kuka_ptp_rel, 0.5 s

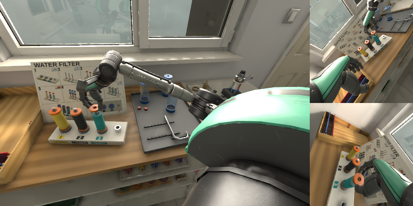R joints 49 49 -37 110 54 -77 20, 529 -185 185, 1 0 -100, 93 38 1, 36, tips 15 21 124, 24 72 125, 7 73 125, -10 42 59, -21 40 54. L joints -51 124 58 105 118 -47 -16, 496 154 262, -1 0 -100, -58 81 0, 50, tips 15 -14 124, 21 -79 125, 4 -79 125, -12 -80 122, -27 -82 109. Torso joints 296. Base. Head -45 37. Camera 93 -62 541, 52 -57 -64, -71 -70 5

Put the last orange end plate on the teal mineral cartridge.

R: PTP_REL {A1 -0.66, A2 -0.43, A3 -0.96, A4 -0.67, A5 -1.44, A6 0.72, A7 -0.30}
R: GRIP(20.7)
L: PTP_REL {A1 0.02, A2 0.03, A3 0.00, A4 0.02, A5 -0.02, A6 0.01, A7 0.05}
L: GRIP(50.2)
